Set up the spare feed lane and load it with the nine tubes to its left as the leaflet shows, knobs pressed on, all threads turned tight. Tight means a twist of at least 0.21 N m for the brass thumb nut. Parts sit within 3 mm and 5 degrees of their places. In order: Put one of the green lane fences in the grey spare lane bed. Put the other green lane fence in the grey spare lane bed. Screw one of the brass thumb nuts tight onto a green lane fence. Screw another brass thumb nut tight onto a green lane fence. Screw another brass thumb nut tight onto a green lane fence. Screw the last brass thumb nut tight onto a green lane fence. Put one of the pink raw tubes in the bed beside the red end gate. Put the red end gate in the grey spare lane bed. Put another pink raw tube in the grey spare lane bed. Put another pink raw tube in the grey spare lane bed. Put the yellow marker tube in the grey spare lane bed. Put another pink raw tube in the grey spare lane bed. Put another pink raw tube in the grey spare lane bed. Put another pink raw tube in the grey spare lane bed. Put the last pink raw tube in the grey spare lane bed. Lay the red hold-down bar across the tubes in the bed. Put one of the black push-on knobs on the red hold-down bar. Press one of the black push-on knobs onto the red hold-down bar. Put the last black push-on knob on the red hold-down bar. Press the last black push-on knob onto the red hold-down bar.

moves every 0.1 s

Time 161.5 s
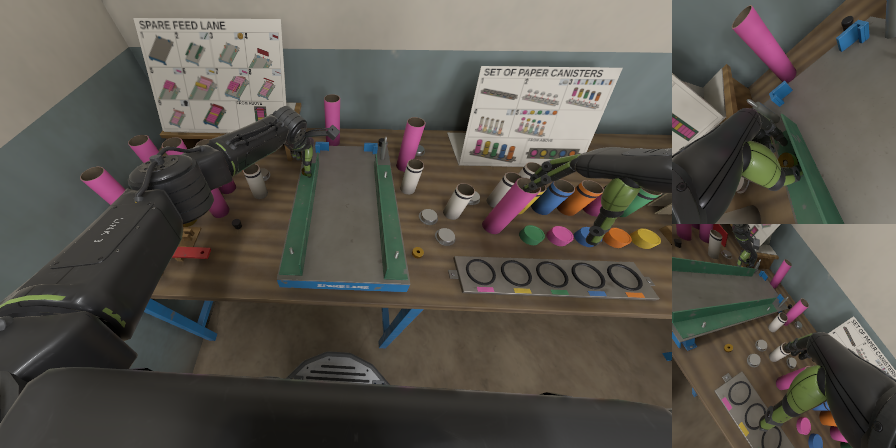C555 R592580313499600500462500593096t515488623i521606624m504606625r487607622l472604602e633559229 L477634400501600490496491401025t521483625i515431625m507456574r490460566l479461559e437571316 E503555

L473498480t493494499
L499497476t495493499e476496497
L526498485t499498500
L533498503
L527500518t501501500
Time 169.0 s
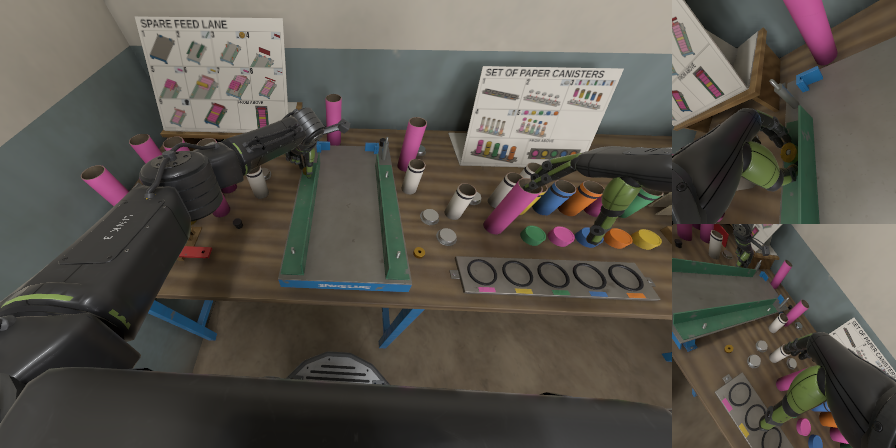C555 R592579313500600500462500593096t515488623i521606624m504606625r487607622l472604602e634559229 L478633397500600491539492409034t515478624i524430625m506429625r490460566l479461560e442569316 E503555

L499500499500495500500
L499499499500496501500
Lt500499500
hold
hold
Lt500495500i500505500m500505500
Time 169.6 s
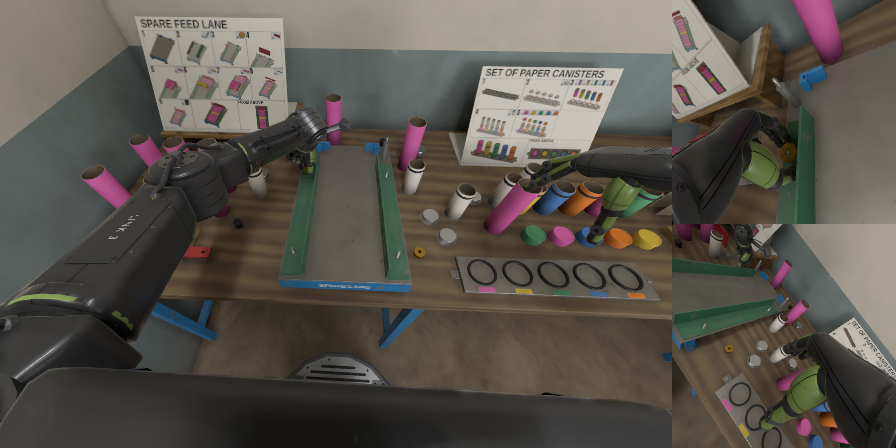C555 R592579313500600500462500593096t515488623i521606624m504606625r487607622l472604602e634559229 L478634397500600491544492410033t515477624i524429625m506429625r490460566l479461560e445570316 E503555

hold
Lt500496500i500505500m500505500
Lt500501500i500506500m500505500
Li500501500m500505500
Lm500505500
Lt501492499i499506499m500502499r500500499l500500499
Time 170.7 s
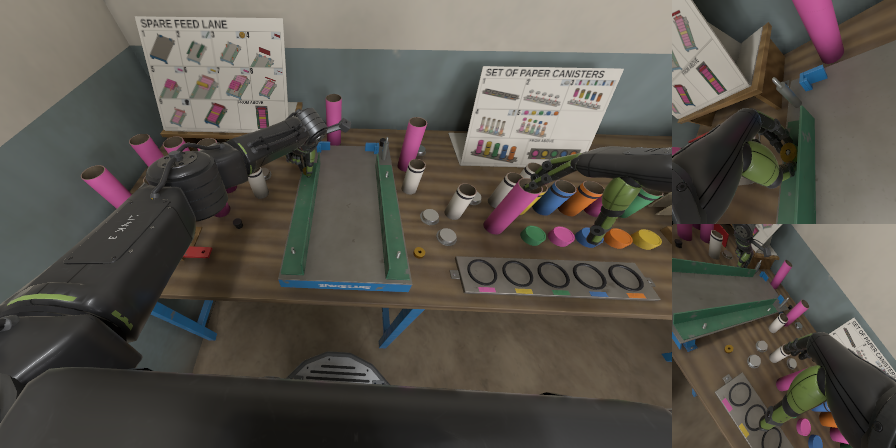C555 R592579313500600500462500593096t515488623i521606624m504606625r487607622l472604602e634559229 L478634397500600491544492410020t515472624i524435626m505439624r490460562l479460556e444570316 E503555

Lr500500497l500500498
Lt503473490i497517494m500510496r500500497l500500498
Lt504470488i496519493m500512495l500500498
Lt504467486i496521492m500513494r500499498l500499498
Ll500499498
Lt503474490i497518494m500509496r499499498
Ll500499499
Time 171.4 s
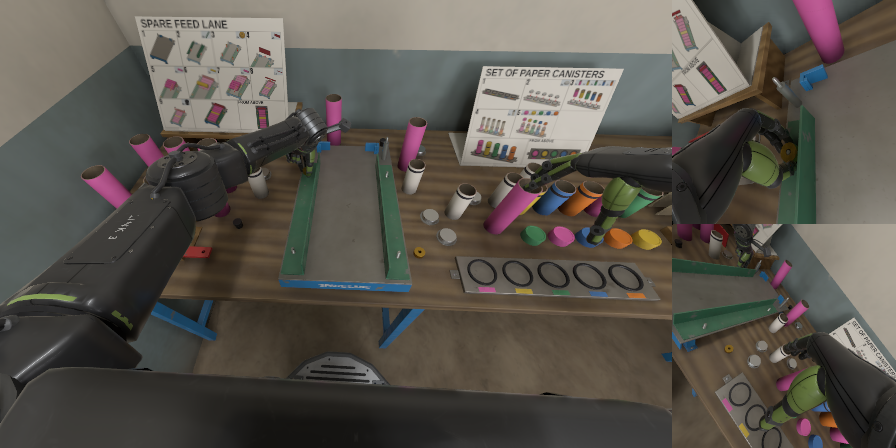C555 R592579313500600500462500593096t515488623i521606624m504606625r487607622l472604602e635559229 L478634397500600491544492410019t515471624i525435626m506439624r490459557l479459551e445570316 E503555

L500499499500504499500t504469487i496521492m500512494r499499499
L500499499500511498500t504467486r500498499
L499499499500516498500
L500499499500518498500
L500499499500516498500i497522492
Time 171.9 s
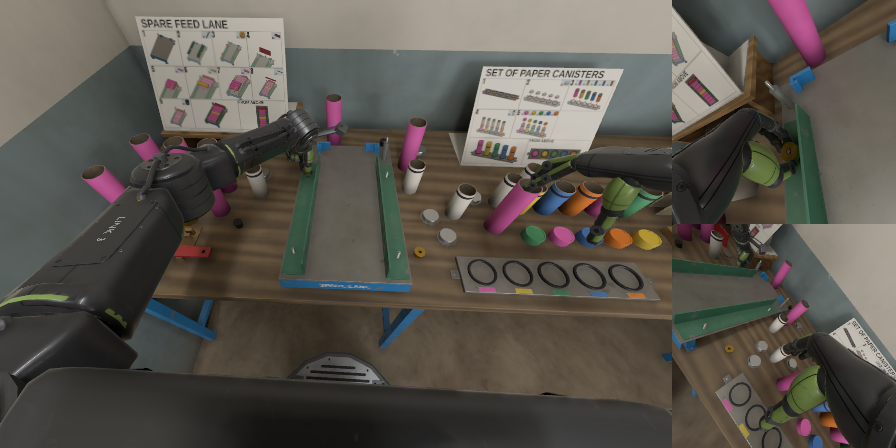C555 R592579313500600500462500593096t515488623i521606624m504606625r487607622l472604602e635559229 L478634397500600491528491404019t517471624i523434626m506440624r490457556l478458551e438570316 E503555

L501499499500511499500
L501499499500507499500
L501499499500506499500t499467486i498523491m500510495e497497500
L501499498500506499500
L501499498500507499500t498467486
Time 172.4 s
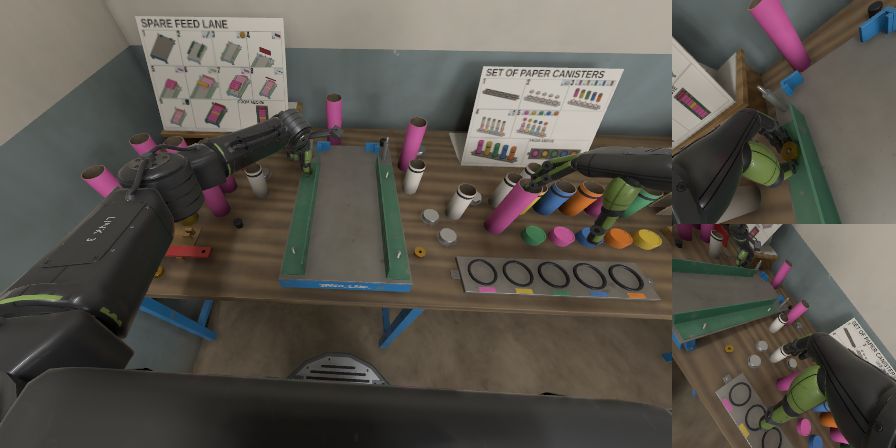C555 R593579313500600500462500593096t515488623i521606624m504606625r487607622l472604602e635559229 L478633397500600491511491401019t519471624i523434626m506440624r490457556l478458551e435570315 E503555

L501499499500509498500
L502499498500514498500
L502499498500515498500t497468486
L502499498500511499500
L502499498500508499500
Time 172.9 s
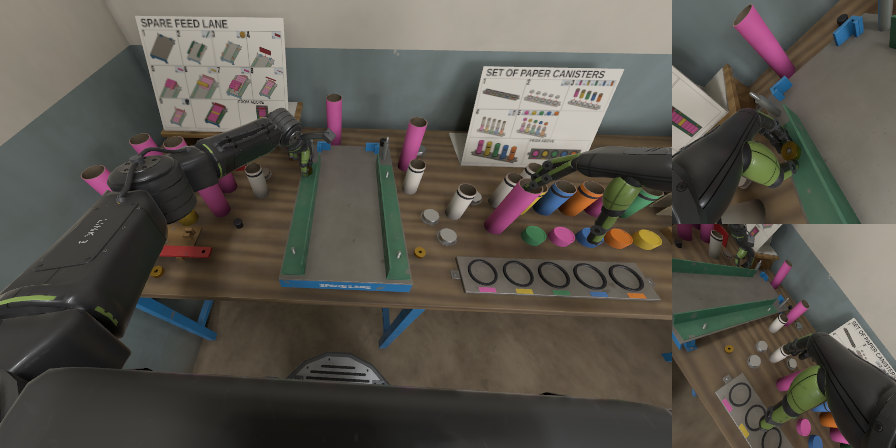C555 R593579313500600500462500593096t515488623i521606624m504606625r487607622l472604602e635559229 L478633397500600491491491401019t519471624i524433626m506441624r490457556l478458551e432570314 E503555

L502499498500507499500t495468486m500509496
L500498498500498500500
Lt499467486i497526491m499511496
L502499497t510477491i496528490
Lt512486494i496523492m499510495
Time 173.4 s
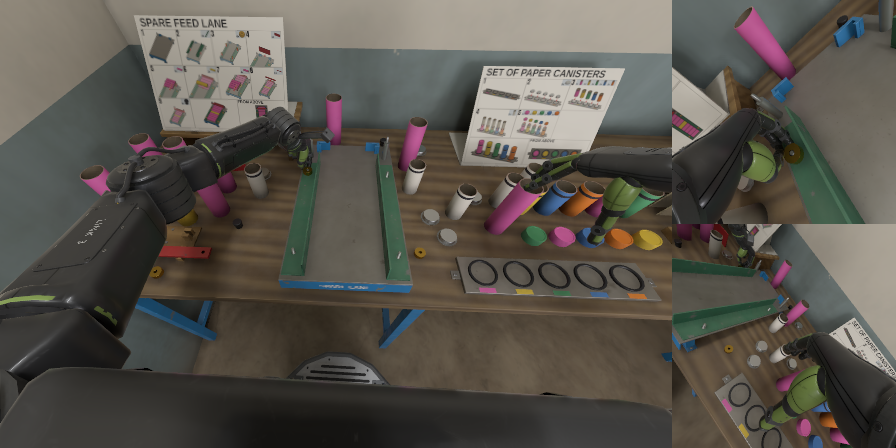C555 R593579313500600499462500593096t515488623i521606624m504606625r487607622l472604602e635559228 L477633398500600492490492401000t506450616i525438625m506445623r490457556l478458551e432570314 E503555

Lt512487494i496522492m499514493
L499498497500500500500t512486494
Li495523491m501515492
L500498495t511484493m503516492
Li491520492m501517491
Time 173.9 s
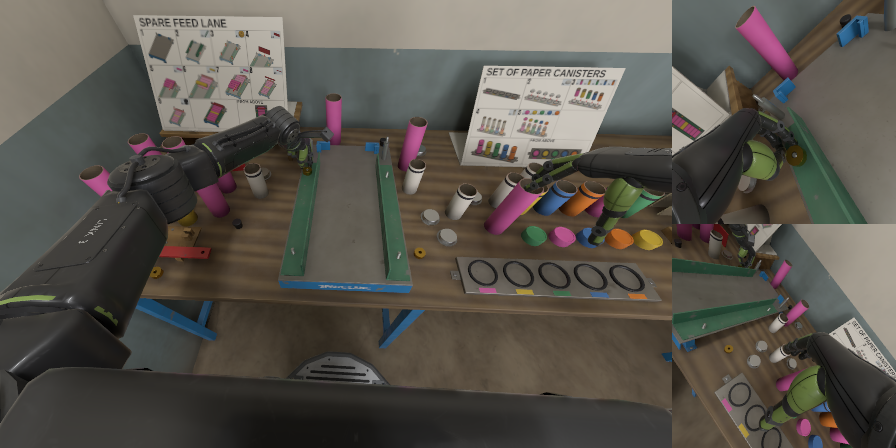C555 R593579312500600500462500593096t515488623i521606624m504606625r487607622l472604602e635559228 L477633399500600492491492401000t510448617i531443626m506443625r490457556l478458551e432570314 E503555

Lt508484492m497519490
Li491521492
Li497523491m495520490
Li497523490
L500501492t508492495i498518492m498515492r500500501l500500501
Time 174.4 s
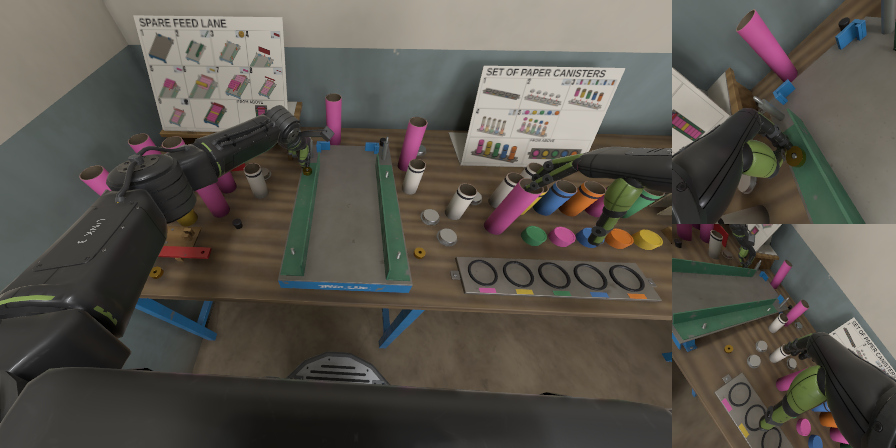C555 R592579312500600500462500593096t515488623i521606624m504606625r487607622l472604602e634559228 L477632399500600493490493401000t510447617i521442627m508442626r490457556l478458551e431570314 E503555

L501502490t506510502i501505497m498502497r500503503l501502503
L501502489498500500500t504528506i502488500m500488500r500502508l501503505
L502502490t503532507i500489499m501485501r500502508l500501504
Lt504537508i500489498m500488500l500501503
Lt508533506i500495499
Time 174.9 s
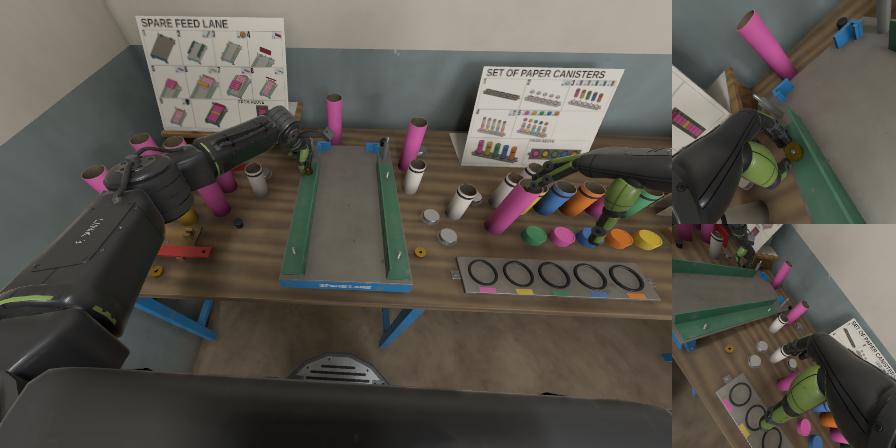C555 R593579313500600500462500593096t515488623i521606624m504606625r487607622l472604602e635559229 L478632397500600492490492401029t512473623i524429626m507428626r490460565l478461556e431570315 E503555

Lt505514502m500499500r500500501l500500502
Lt501498500l501500502
Lt499491500i500501500m500501499
Ll500500501
L499498498500497500500t499496500l500500501
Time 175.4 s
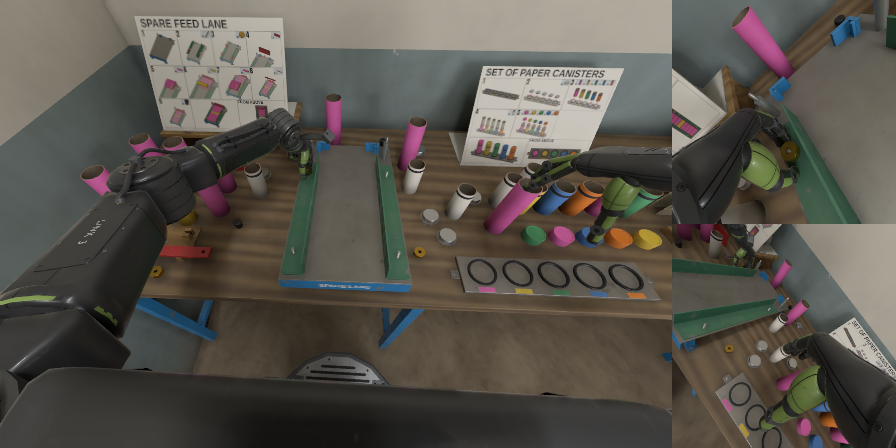C555 R592579313500600499462500593096t515488623i521606624m504606625r487607622l472604602e635559229 L478633397500600491490491401036t516480624i524428625m506428625r490460566l479461559e431571314 E503555

L500498498500492501500
L501499498500488501500
L501499498500485501500
L500499497500483502500
L500498497500483502500
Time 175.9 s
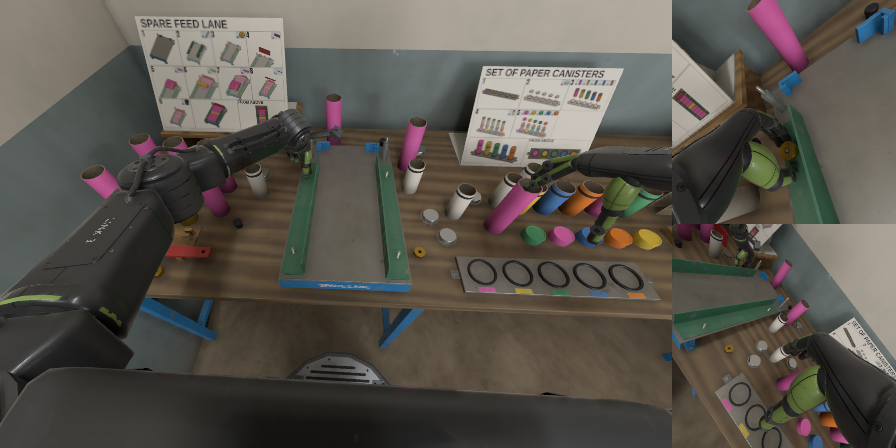C555 R592579313500600500462500593096t515488623i521606624m504606625r487607622l472604602e634559229 L478633397500600491510491401035t515478624i524429625m506428625r490460566l479461559e435570315 E503555

L501498497500483501500
L501499497500483501500
L501499497500485502500
L500499497500489502500
L499499497500494501500
